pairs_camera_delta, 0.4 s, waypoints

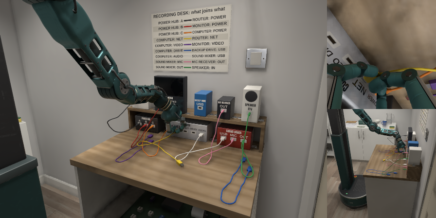R 53 122 1060, 14 87 48, -99 15 3, 13, tips 0 -15 139, -11 -6 120, -15 8 139. Base. Camera 430, -2 -97 -26

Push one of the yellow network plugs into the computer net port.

position x=+8 y=-7 z=+8 rotation rx=+0.5 ry=+0.2 rz=-0.1 grip=-3 thumb thumb_x=+0 thumb_y=+25 thumb_z=-22 index index_x=+0 index_y=+0 index_z=+0 middle middle_x=+31 middle_y=-18 middle_z=-33
